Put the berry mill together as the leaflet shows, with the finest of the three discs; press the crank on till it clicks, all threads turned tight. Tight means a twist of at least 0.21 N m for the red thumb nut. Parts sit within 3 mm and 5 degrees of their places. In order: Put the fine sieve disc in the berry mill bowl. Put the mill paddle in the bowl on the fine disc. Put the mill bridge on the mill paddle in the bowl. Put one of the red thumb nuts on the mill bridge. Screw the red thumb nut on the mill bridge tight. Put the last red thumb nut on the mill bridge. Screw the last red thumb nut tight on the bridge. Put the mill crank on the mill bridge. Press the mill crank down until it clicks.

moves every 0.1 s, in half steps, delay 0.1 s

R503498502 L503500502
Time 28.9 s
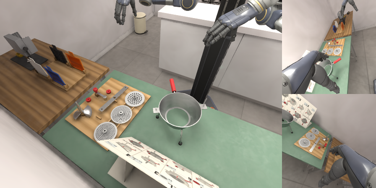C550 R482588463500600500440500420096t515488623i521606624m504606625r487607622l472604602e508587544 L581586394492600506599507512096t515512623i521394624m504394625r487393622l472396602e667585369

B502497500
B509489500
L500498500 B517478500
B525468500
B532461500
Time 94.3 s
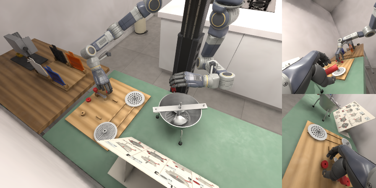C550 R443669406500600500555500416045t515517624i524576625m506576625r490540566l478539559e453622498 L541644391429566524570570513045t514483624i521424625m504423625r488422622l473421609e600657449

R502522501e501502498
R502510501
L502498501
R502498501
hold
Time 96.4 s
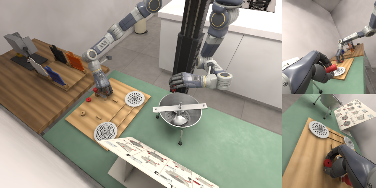C550 R443674406500600500555500416022t515528624i524565626m506564625r490540563l479540556e454623498 L540645391429566524570570512020t515469625i521435626m504435625r487436621l472437609e599657449

Rm500494498r500500497l500501498
Lm500504499r500503499
Ri499493498r500501497l500501498 Ll500502499
hold
hold
R506470499500498500500r500501498l500501498
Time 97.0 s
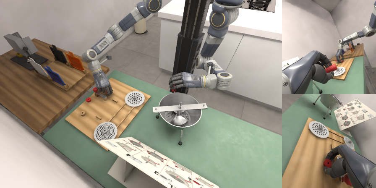C550 R443674406500600500555500416022t515528624i524565625m506564625r490541558l479541553e454623498 L540645391429566524570570512018t515469624i521436625m504436625r487436621l472438609e599657450

R512440496500496500500
R533428488499494502500
R558430479500492500500r499501499
R577436467500492500500e490476475
R587446462500492500500e492476467
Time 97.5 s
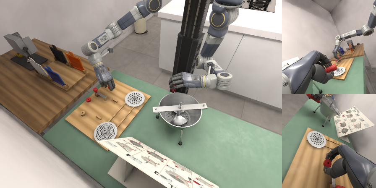C550 R454657401500600500559500419022t515528624i524565625m506564625r490542556l478542551e451618495 L540645391429566524570570512018t515469624i521436625m504436625r487436621l472438609e599657449

R592452461500492500500
R592452461500494500500
R592452461500494500500
R591452462500492500500e503474446
R591452462500492500500e505468442
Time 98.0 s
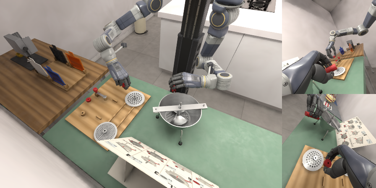C550 R476646392500600500564500423022t515528624i524565625m506564625r490542556l478542551e451614485 L540645391429566524570570512018t515469624i521436625m504436625r487436621l472438609e599657449

R592452461500492500500e512468435
R592452461500492500500e518470433
R591452462498492499500e522468434
R591452462498494499500e528470435
R592454461500494500500e535466432
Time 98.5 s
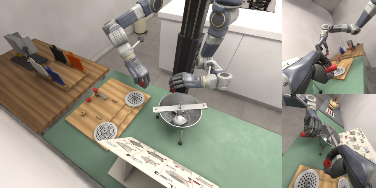C550 R501633381500600500570500428022t515528624i524565625m506564625r490542556l478542551e455605468 L540645391429566524570570512018t515469624i521436625m504436625r487436621l472438609e599657449

R595462460500492500500e542468432
R596470458498492499500e548470433
R598482459498492499500e556478436 Li499507498m500504498r501501500l500501500
R600492461500492500500e563482440
R601496459500492500500e568480443
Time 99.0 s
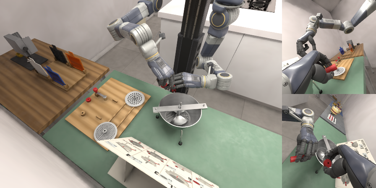C550 R527625369500600501575500434022t515528624i524565625m506564625r490542556l478542551e467597450 L540645391429566524570570512018t515469624i521436625m504436625r488436622l472438609e599657450

R600498456497494501500
R599498458497494501500
R600498461498492499500
R595498460498492499500
R586500464500494500500
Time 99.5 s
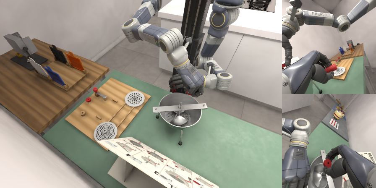C550 R555625357500600500580500439022t515528624i524565625m506564625r490542556l478542551e489592435 L540645391429566524570570512018t515468624i521436625m504436625r488436622l472438609e599657450

R569504472500496500500
R552508480497496501500
R528522489e531496496
R508532498e504506500
R496530502e496518502
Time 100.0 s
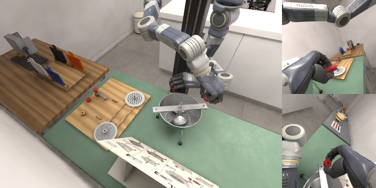C550 R569628351499600500582501442022t515528624i524565625m506564625r490542556l478542551e509588430 L540645391429566524570570512018t515468624i521436625m504436625r488436622l472438609e599657449

R497524505e499520502
R498514503e499510502
hold
hold
hold
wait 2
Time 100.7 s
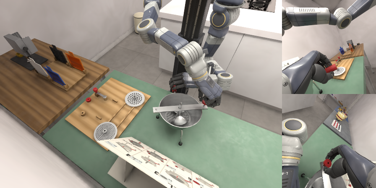C550 R569633351500600500582500442022t515528624i524565625m506564625r490542556l478542551e508591430 L540645391429566524570570512018t515469624i521436625m504436625r488436622l472438609e599657449

R499498506
hold
R497498505
hold
hold
hold
